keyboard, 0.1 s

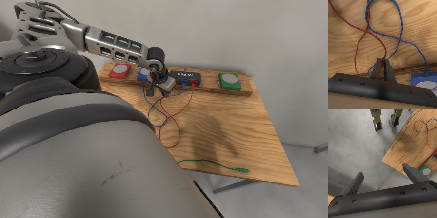R 354 32 19, 0 100 0, -60 0 80, 110. L 6 424 422, 17 96 21, -78 0 62, 10. Base. Head 53 52. Camera 509, 0 79 62, 100 0 0

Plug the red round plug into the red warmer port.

L> a20 w11 q3 x10
